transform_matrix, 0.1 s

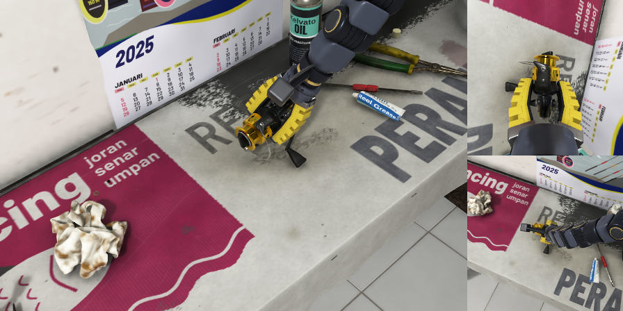R 550 123 69, 50 -25 -83, 29 -85 43, 38. Camera 785 619 564, -23 -66 -72, -92 39 -6
matrix: 0.817 0.291 0.498 0.550 0.457 -0.853 -0.252 0.123 0.352 0.434 -0.830 0.069; gripper: 0.038

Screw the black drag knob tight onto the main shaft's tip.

matrix: 0.746 0.409 0.525 0.550 0.567 -0.804 -0.179 0.117 0.349 0.432 -0.832 0.070; gripper: 0.034
